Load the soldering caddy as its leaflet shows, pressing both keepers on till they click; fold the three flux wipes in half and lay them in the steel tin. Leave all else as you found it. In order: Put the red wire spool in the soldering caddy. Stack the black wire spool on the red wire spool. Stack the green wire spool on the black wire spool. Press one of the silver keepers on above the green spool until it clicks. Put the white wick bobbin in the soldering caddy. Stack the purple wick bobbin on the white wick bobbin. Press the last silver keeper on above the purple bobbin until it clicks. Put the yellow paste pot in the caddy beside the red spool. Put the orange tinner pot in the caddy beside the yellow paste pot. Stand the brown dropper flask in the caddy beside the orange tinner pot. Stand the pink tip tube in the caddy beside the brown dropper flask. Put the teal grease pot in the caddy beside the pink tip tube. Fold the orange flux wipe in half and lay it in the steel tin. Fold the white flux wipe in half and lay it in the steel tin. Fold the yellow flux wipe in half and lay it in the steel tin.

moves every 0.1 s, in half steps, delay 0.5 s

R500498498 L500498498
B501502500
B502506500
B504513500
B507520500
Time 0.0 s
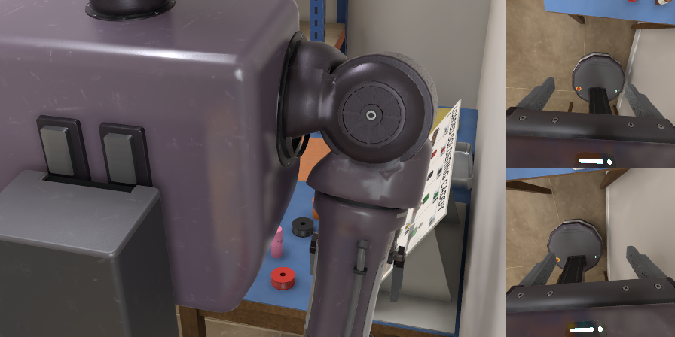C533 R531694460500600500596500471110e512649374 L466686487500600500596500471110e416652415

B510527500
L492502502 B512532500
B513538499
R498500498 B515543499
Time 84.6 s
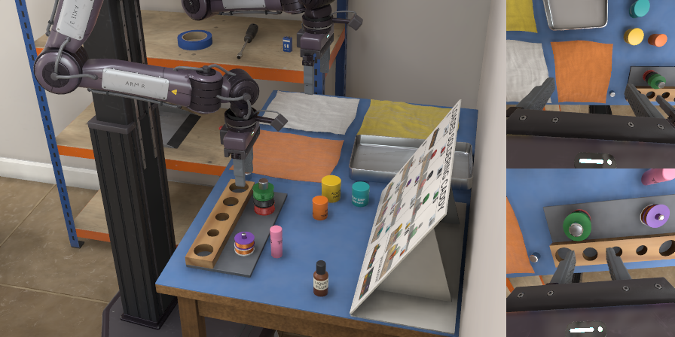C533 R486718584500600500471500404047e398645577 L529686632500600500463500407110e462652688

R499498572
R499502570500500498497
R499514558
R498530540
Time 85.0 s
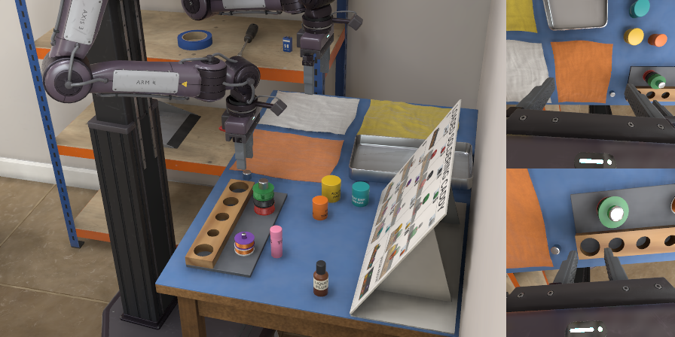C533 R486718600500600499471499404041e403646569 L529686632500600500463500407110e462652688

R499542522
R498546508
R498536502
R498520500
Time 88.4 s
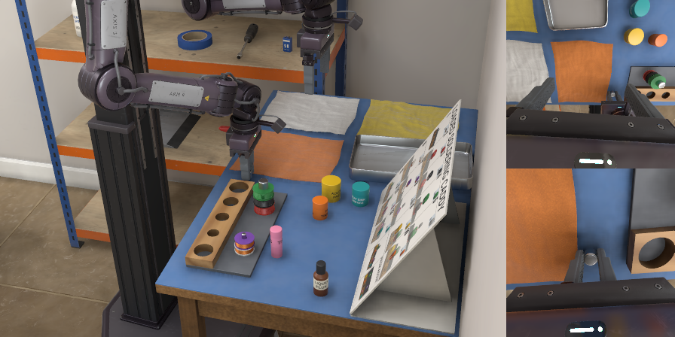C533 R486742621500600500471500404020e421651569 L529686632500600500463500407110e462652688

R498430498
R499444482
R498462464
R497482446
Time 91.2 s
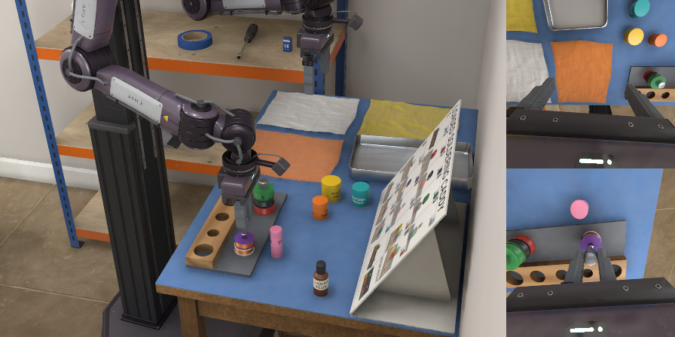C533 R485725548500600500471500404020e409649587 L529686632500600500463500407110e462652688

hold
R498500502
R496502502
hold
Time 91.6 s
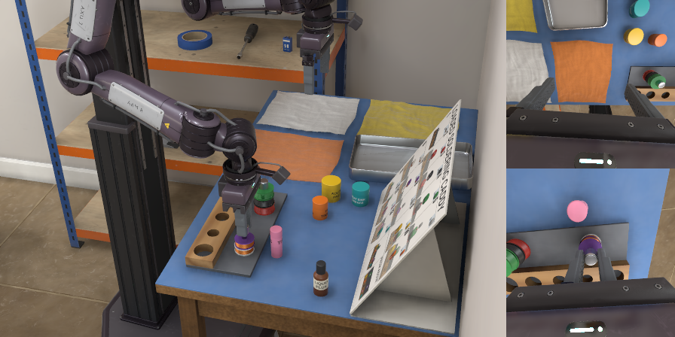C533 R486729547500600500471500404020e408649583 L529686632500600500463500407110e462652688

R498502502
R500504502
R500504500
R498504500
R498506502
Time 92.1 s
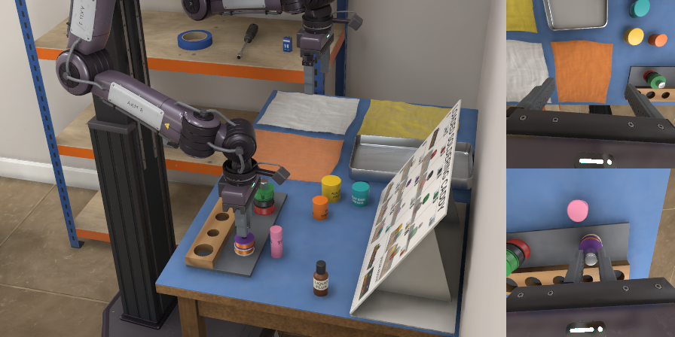C533 R485729548500600500471500404020e408649583 L529686632500600500463500407110e462652688

hold
R498504502
R498504502
R498504502
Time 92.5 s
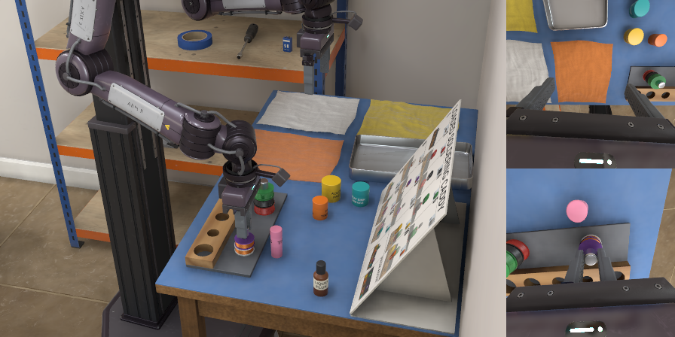C533 R485730547500600500471500404020e408649582 L529686632500600500463500407110e462652688

R498504502
hold
R498504502
hold
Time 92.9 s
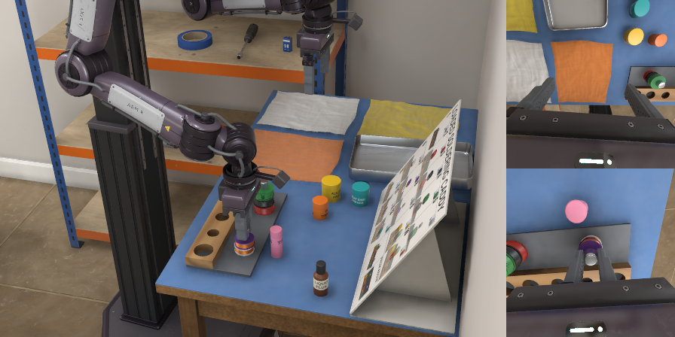C533 R485731548500600500471500404020e408649581 L529686632500600500463500407110e462652688

hold
R498506502
R498508502
R498510502
R498512502
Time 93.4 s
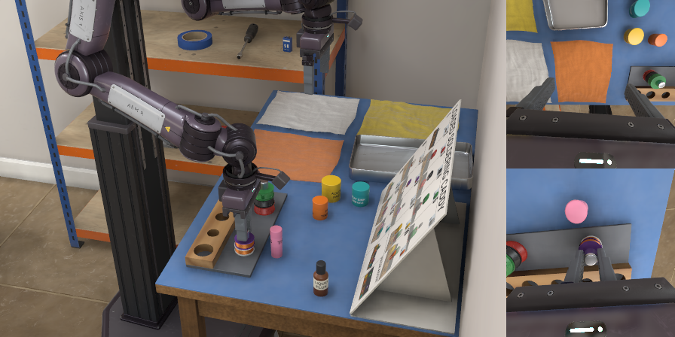C533 R485732548500600500471500404020e408649581 L529686632500600500463500407110e462652688

R498514502
R498516502
hold
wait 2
R498512502
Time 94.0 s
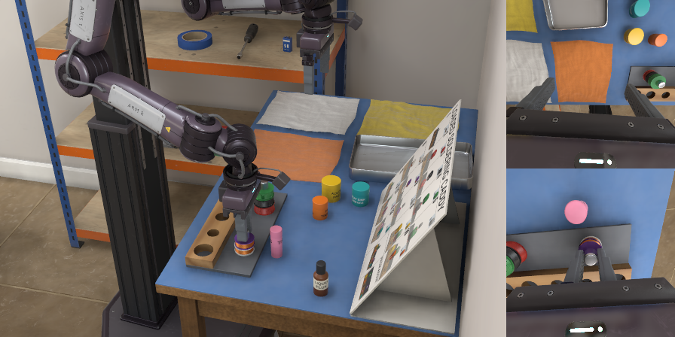C533 R486732547500600500471500404020e408649580 L529686632500600500463500407110e462652688

R498508502
R498502502
R498500502
R498498502
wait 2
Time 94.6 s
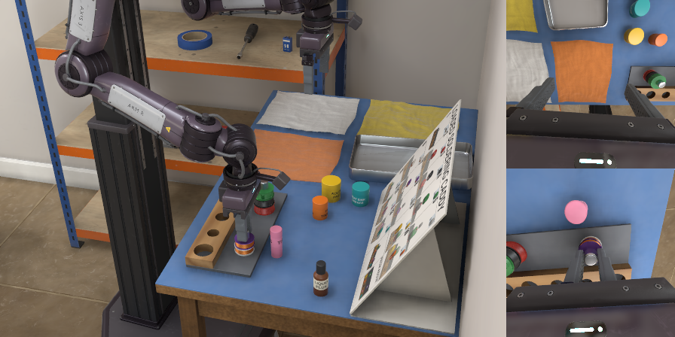C533 R486732547500600500471500404020e408649580 L529686632500600500463500407110e462652687

R498498502500500500509
hold
R498496502
hold
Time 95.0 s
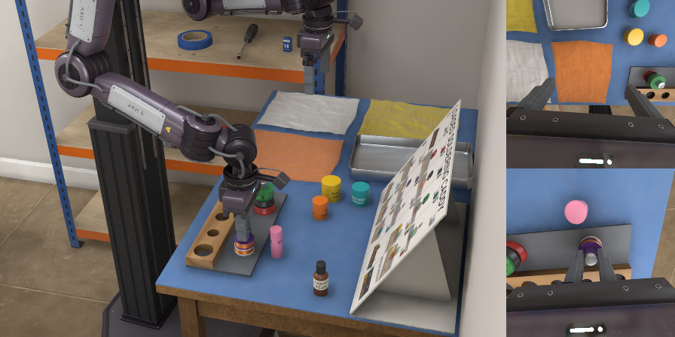C533 R486732547500600500471500404020e408649581 L529686631500600500463500407110e462652687

R498494502
R498492502
R498492502500498500509
R498490502
R498492502500500500500
R498494502
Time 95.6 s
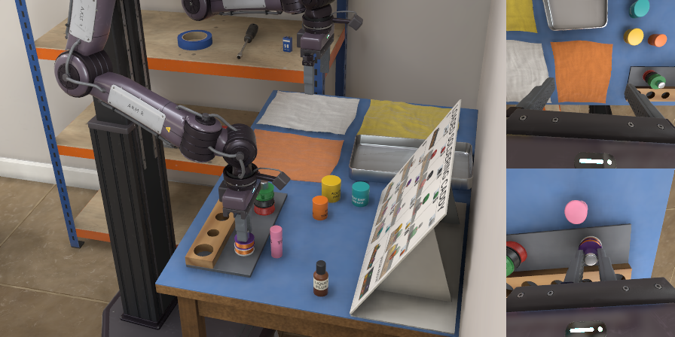C533 R486732547500600500471500404021e408649581 L529686631500600500463500407110e462652688

R500494502
hold
hold
R500496502500500500511
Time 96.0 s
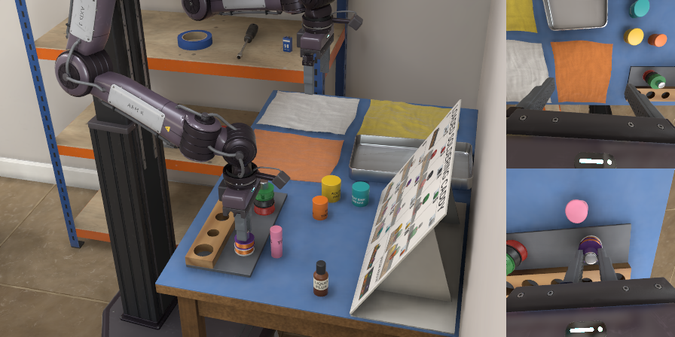C533 R485731548500600500472500404022e408649581 L529686632500600500463500407110e462652688

hold
hold
hold
hold
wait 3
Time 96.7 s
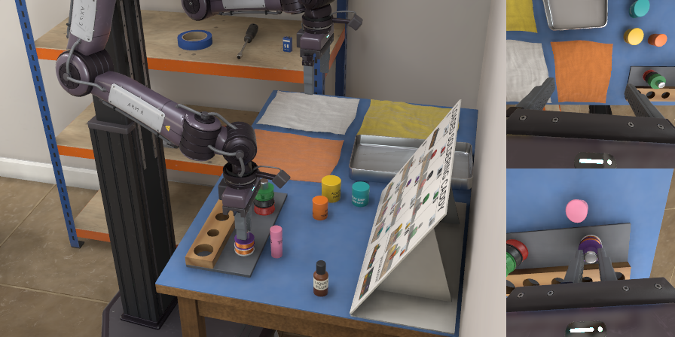C533 R485731548500600500471500404021e408649582 L529686631500600500463500407110e462652688

hold
R498490502
R498480502
R500468504
R508460508500500500503
R527466519
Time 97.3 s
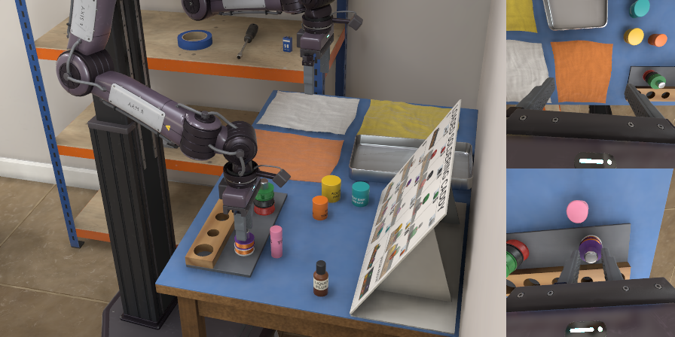C533 R486730548500600500471500404032e408649582 L529686632500600500463500407110e462652688

R543478530500500500506
R554490537
R560496539500500500503
R562498541
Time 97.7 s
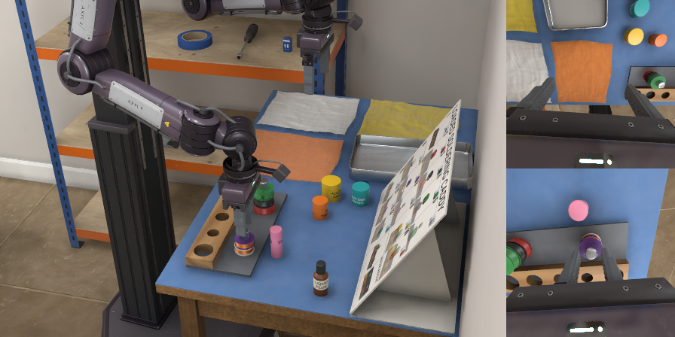C533 R486726548500600500471500404032e409649584 L529686631500600500463500407110e462652688

R562498541500500500504
R560498543
R558498547
R553498552
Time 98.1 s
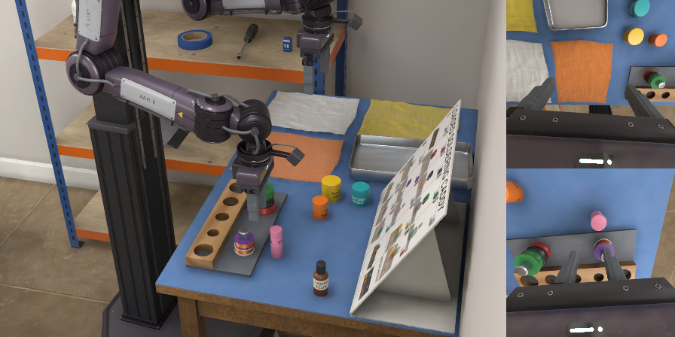C533 R494721553500600500471500404038e413651585 L529686632500600500463500407110e462652688

R547498556500500498505
R543498560
R541498562500500500503
R541498562
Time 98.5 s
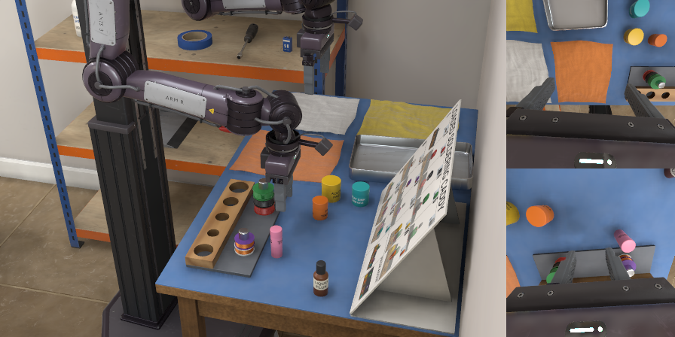C533 R508721562500600500471500404045e422652580 L529686632500600500463500407110e462652688

R541498562500500498503
R541498564500500498500
R541500560
R534506550
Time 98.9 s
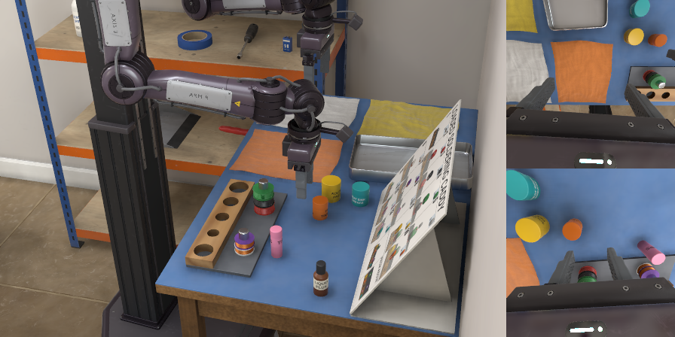C533 R520721574500600500471500404050e431653578 L529686632500600500463500407110e462652688

R524510539
R511514521
R502514506
R498508500
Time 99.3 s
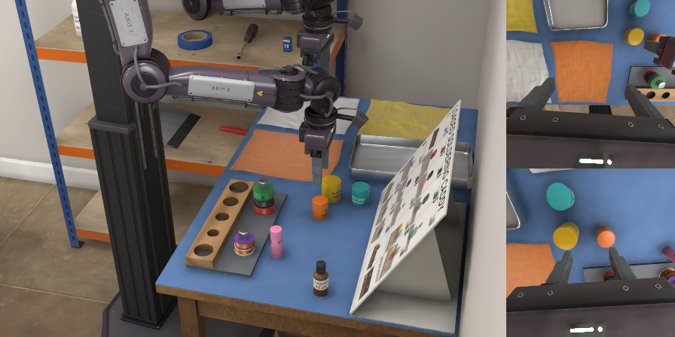C533 R529721588500600500471500404056e440652579 L529686632500600500463500407110e462652688

hold
R498500500
hold
hold
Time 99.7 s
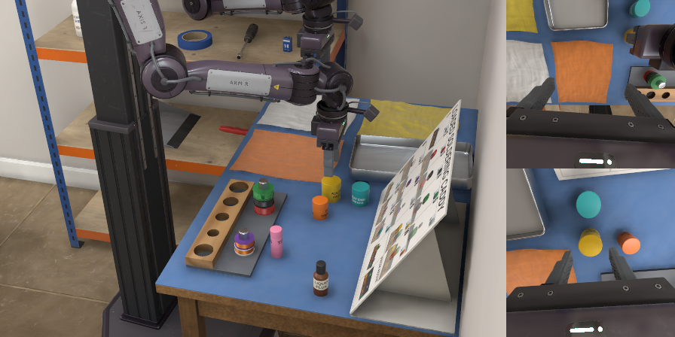C533 R535724596500600500471500404056e448651581 L529686632500600500463500407110e462652688

R498502498
R498508498
R498516500
R498524500
R498534500
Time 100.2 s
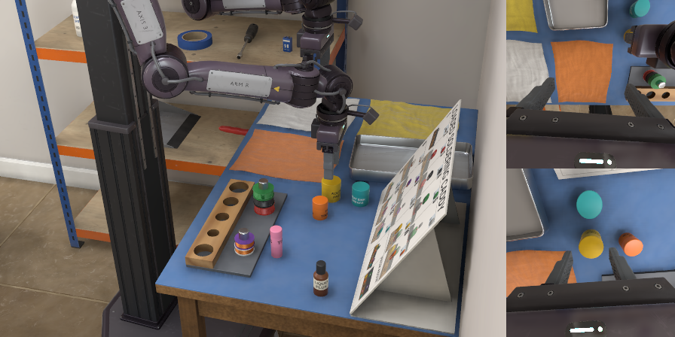C533 R535725596500600500471500404056e448651580 L529686632500600500463500407110e462652688

R498538498
R500534500
R498528500
R498520500
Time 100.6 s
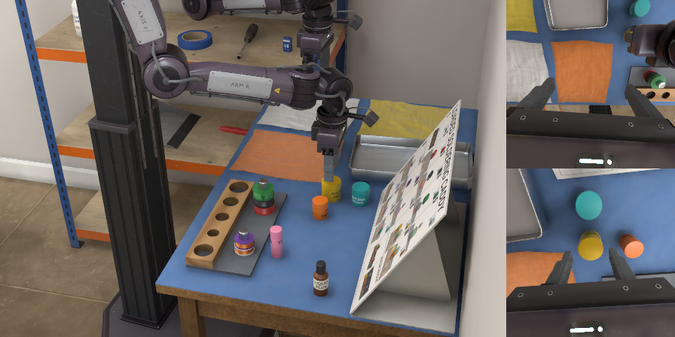C533 R535727596500600500471500404056e449651580 L529686632500600500463500407110e462652688

R498510500
hold
R498500500
R498500500500500500497
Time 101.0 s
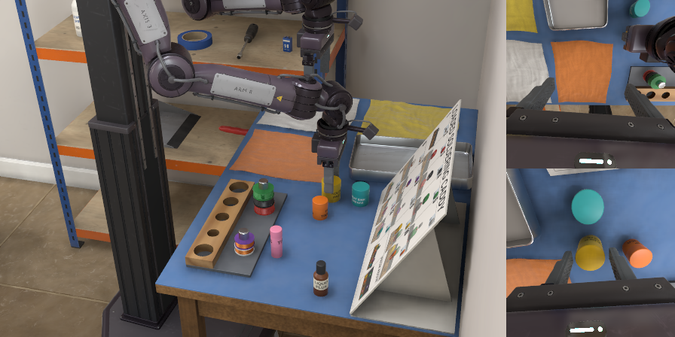C533 R535735596500600500471500404056e451650580 L529686632500600500463500407110e462652688

hold
hold
hold
R498498500500500500497
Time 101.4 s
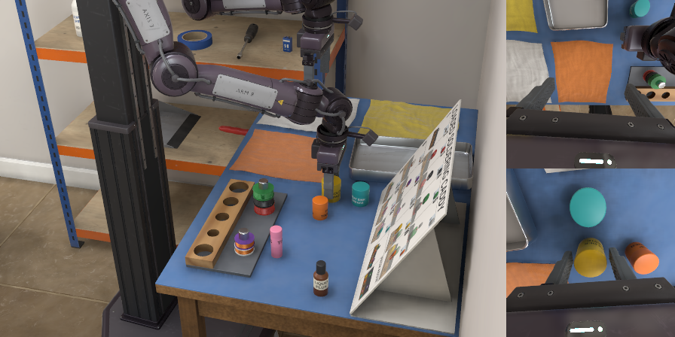C533 R535738596500600500471500404056e453650580 L529686632500600500463500407110e462652688

hold
R498498500500500500497
hold
R498498500500500500497
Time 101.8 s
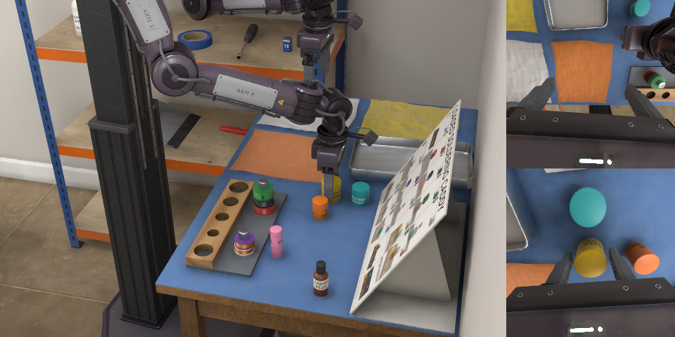C533 R535738596500600500471500404053e453650580 L529686632500600500463500407110e462652688

hold
R498498500500500500497
hold
hold
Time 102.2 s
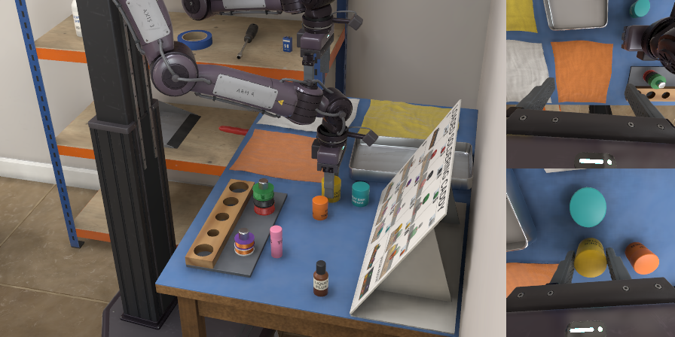C533 R535738596500600500471500404047e453650580 L529686632500600500463500407110e462652688

hold
R498492500
R498484500
R498472500
R498458500
R496444500
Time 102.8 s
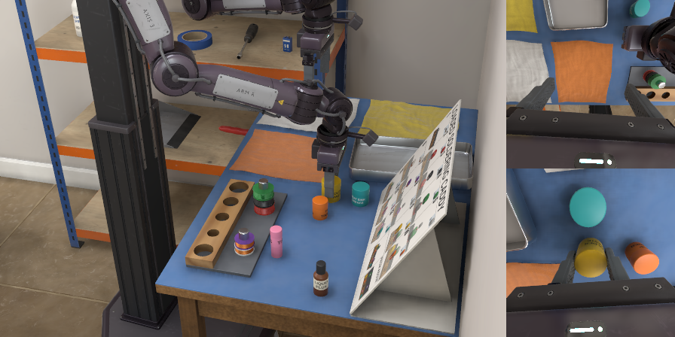C533 R535738596500600500471500404044e453650580 L529686632500600500463500407110e462652688

R490440500
R472454503
R450474508
R435490513
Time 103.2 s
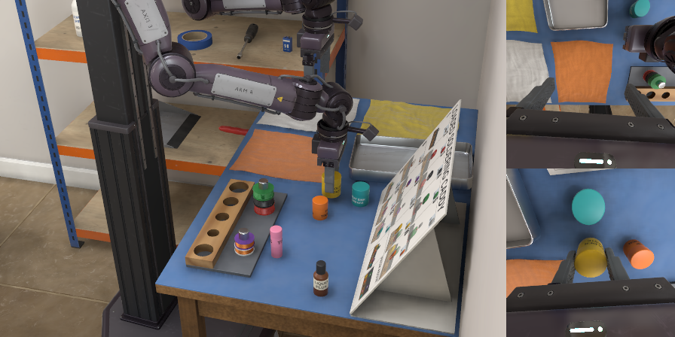C533 R535734596500600500471500404044e451650580 L529686632500600500463500407110e462652688

R429496515
R427500516
R425500514
R425500514
